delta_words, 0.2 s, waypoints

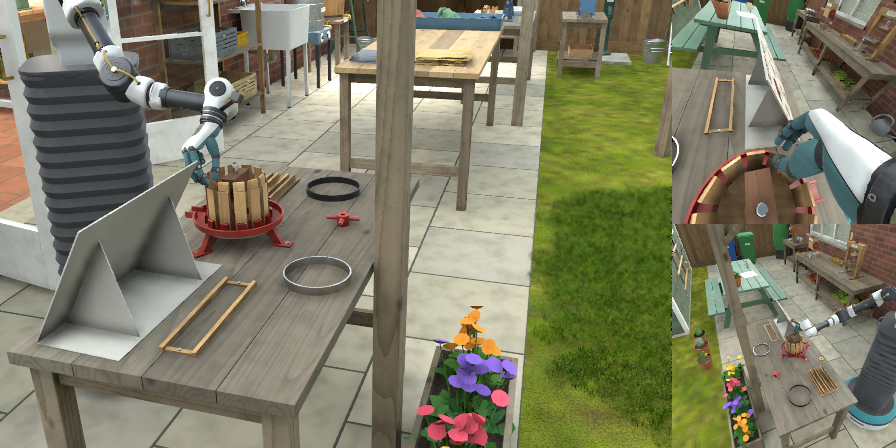R -318 558 1573, 25 92 -29, -75 -1 -67, 13, tips 15 33 125, 25 62 126, 7 61 125, -10 42 58, -22 41 52. Base. Camera 1509, 0 40 92, 100 1 0

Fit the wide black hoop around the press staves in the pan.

R left 2 up 40 near 2 tipaway 0 open 3t500498500i500501499m500501500r500497505l501498507 B500500499
